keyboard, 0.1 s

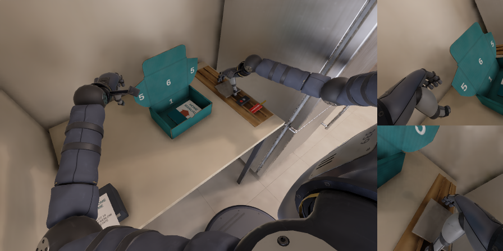R 191 644 750, 0 100 1, -54 -1 84, 96, tips 15 -19 120, 21 113 120, 4 113 122, -13 113 118, -28 109 99. L -254 452 500, -3 92 39, 15 39 -91, 59, tips 15 -10 125, 21 -83 125, 4 -84 125, -12 -84 121, -27 -86 109. Base. Camera 1474, -1 79 61, 100 2 0

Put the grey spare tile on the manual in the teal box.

R> f1 thumb 0 1 1 middle 0 -1 1 ring 0 -1 1 little -1 1 0
